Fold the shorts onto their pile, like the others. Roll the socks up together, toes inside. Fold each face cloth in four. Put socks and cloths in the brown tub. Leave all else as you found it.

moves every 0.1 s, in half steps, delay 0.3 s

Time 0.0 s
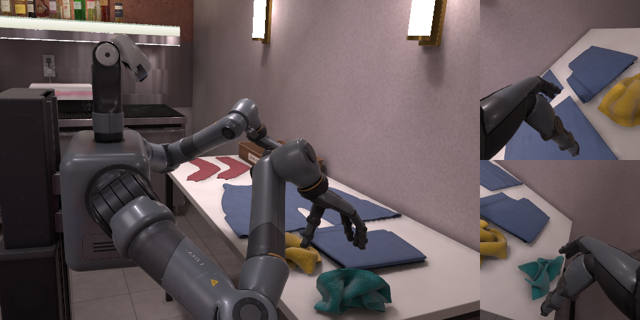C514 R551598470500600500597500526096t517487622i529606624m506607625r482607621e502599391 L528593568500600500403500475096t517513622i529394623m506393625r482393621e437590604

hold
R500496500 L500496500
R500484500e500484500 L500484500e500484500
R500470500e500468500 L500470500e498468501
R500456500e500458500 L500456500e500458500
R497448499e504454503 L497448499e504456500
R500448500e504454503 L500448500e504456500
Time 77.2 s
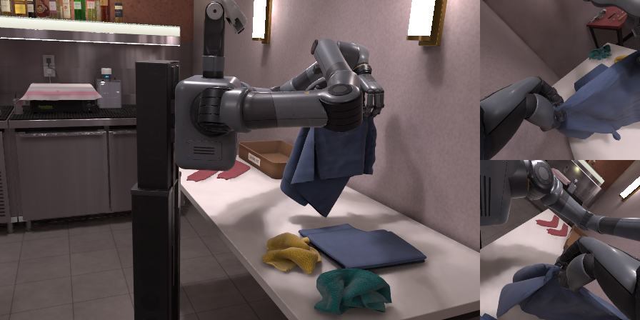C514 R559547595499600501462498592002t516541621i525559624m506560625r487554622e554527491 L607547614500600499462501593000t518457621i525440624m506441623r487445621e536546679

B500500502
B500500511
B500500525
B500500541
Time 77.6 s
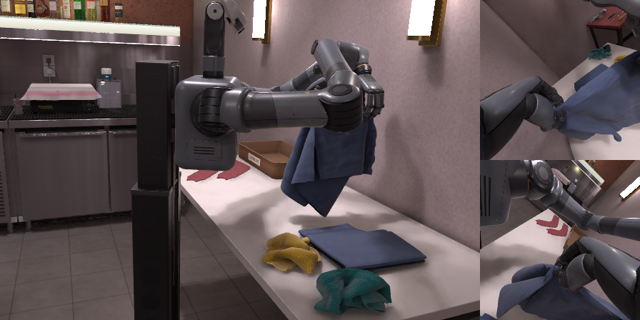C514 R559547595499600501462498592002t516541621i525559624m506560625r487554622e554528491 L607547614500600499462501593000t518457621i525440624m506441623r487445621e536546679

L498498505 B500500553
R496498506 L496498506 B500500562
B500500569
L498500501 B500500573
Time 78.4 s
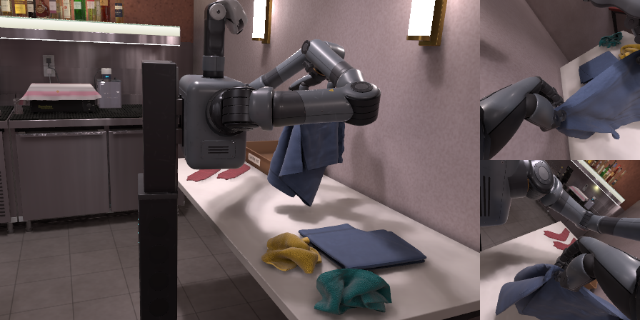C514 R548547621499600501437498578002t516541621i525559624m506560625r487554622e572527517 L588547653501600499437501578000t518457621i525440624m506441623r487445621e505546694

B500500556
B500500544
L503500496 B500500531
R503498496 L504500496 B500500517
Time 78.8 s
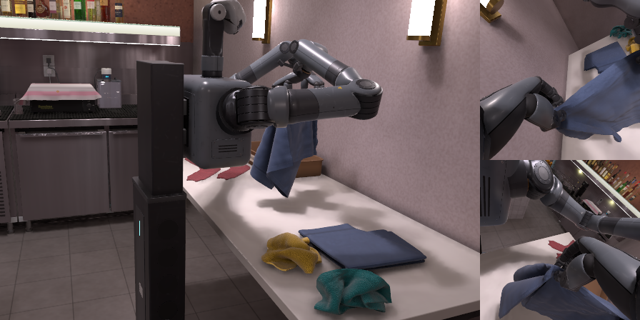C514 R535547637499600500422499563002t516542621i525559624m506560625r487554622e581527540 L567547677501600499422502563000t518457621i525440624m506441623r487445621e477546699

Lt503475488
R503500496 L503498496
Li498518493
R501498497 Lt503475487m500509497r500501500
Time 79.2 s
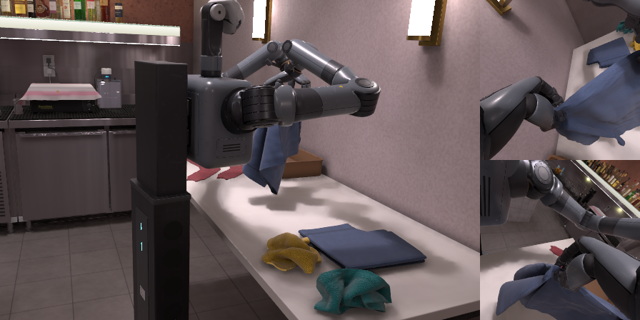C514 R530547643499600500417499556002t517542621i525559624m506560625r487554622e583527553 L558547685501600499417502556000t518457621i525440624m506441623r487445621e464546700

Li498520492m500509496
Lt504474486
Lm500510496
hold
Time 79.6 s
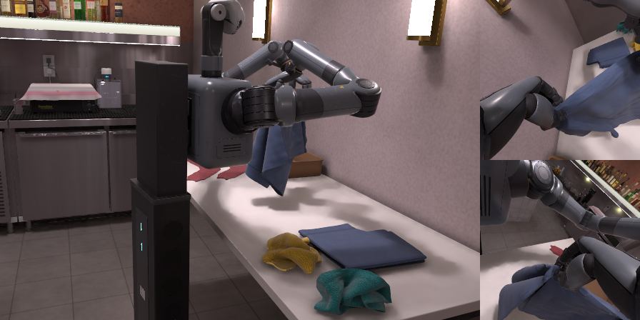C514 R530547642498600500417498556002t517542621i525559624m506560625r487554622e583528552 L559547684501600499418501557000t518456621i525440624m506441624r487445621e464546700

hold
hold
Lr500501500
hold
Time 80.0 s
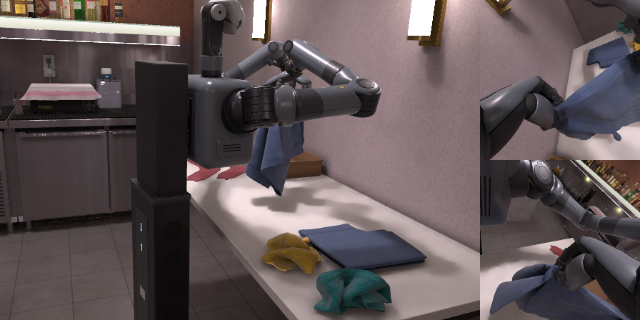C514 R530547642498600500417498556002t517542621i525559624m506560625r487554622e583528552 L559547684501600499418501557000t518457621i525440624m506441624r487446621e464546700

hold
hold
hold
hold
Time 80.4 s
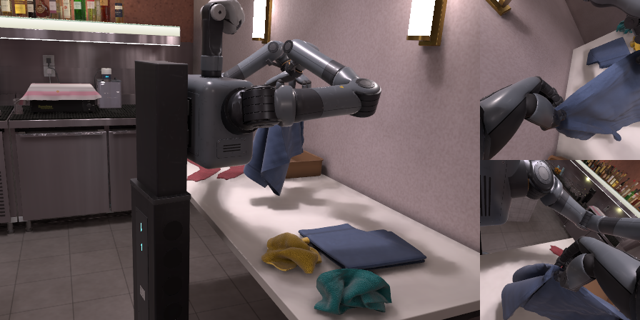C514 R530547642498600500417498556002t517542621i525559624m506560625r487554622e583528552 L559547684501600499418501557000t518457621i525440624m506441624r487447621e464546700

hold
hold
hold
hold
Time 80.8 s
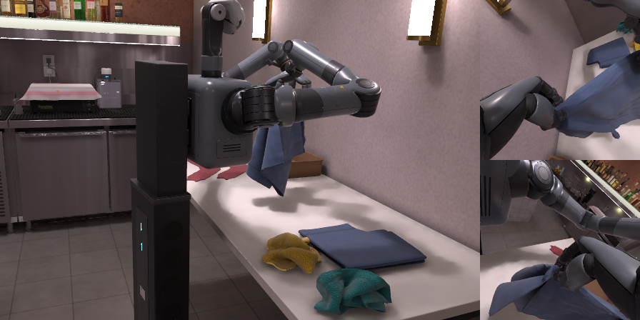C514 R530547642498600500417498556002t517542621i525559624m506560625r487554622e583528552 L559547684501600499418501557000t518457621i525440625m506441624r487447621e464546700

hold
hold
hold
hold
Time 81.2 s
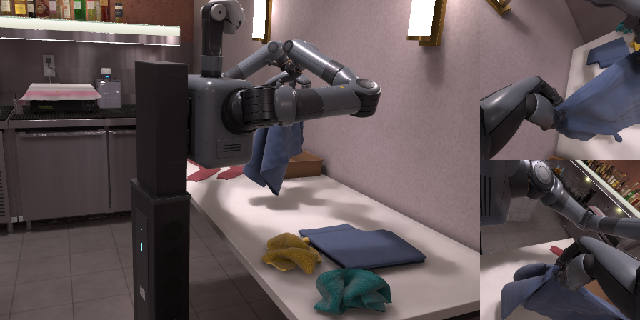C514 R530547642498600500417498556002t517542621i525559624m506560625r487554622e583528552 L559547684501600499418501557000t518457621i525440625m506441624r487447621e464546700

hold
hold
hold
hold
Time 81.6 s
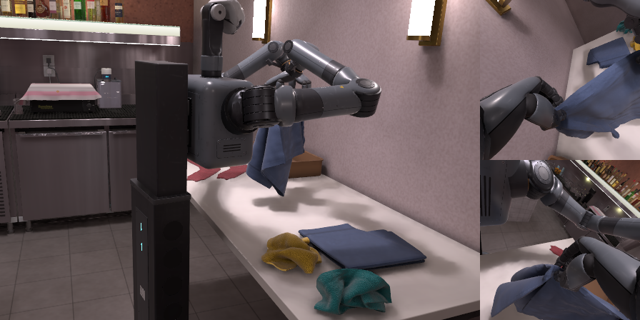C514 R530547642498600500417498556002t517542621i525559624m506560625r487554622e583528552 L559547684501600499418501557000t518457621i525440625m506441624r487447621e464546700

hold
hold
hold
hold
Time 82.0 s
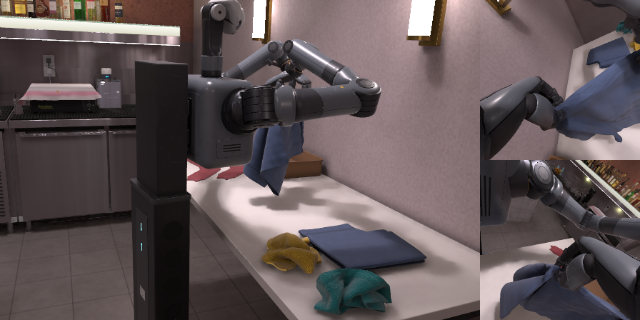C514 R530547642498600500417498556002t517542621i525559624m506560625r487554622e583528552 L559547684501600499418501557000t518457621i525440625m506441624r487447621e464546700

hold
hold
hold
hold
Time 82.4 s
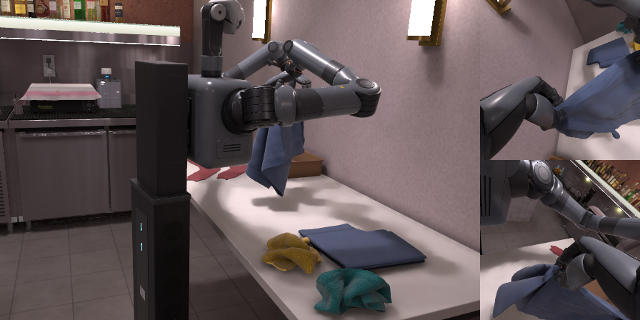C514 R530547642498600500417498556002t517542621i525559624m506560625r487554622e583528552 L559547684501600499418501557000t518457621i525440625m506441624r487447621e464546700

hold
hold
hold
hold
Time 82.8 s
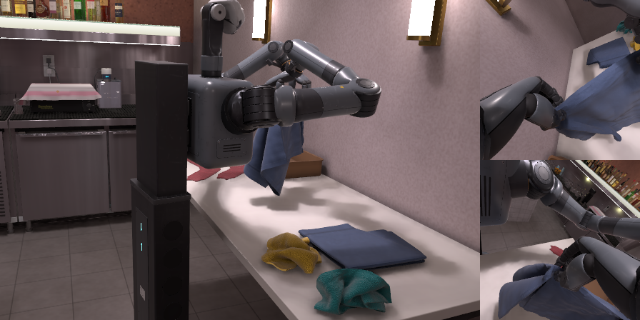C514 R530547642498600500417498556002t517542621i525559624m506560625r487554622e583528552 L559547684501600499418501557000t518457621i525440625m506441624r487447621e464546700

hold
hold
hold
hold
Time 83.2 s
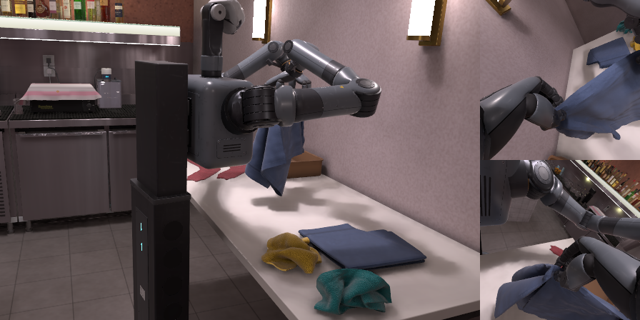C514 R530547642498600500417498556002t517542621i525559624m506560625r487554622e583528552 L559547684501600499418501557000t518457621i525440625m506441624r487447621e464546700

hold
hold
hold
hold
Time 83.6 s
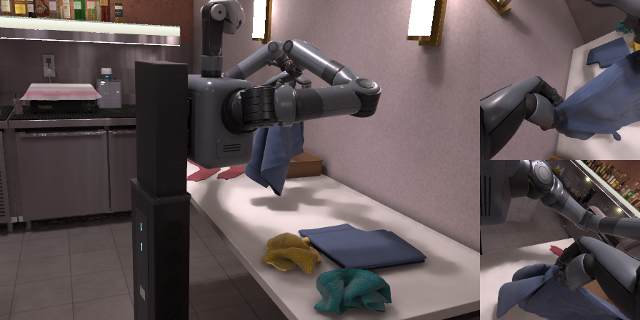C514 R530547642498600500417498556002t517542621i525559624m506560625r487554622e583528552 L559547684501600499418501557000t518457621i525440625m506441624r487447621e464546700

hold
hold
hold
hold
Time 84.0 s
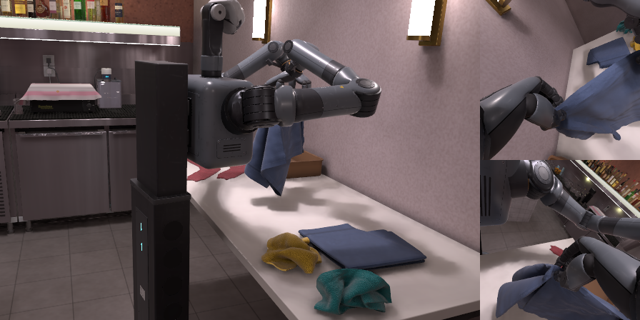C514 R530547642498600500417498556002t517542621i525559624m506560625r487554622e583528552 L559547684501600499418501557000t518457621i525440625m506441624r487447621e464546700

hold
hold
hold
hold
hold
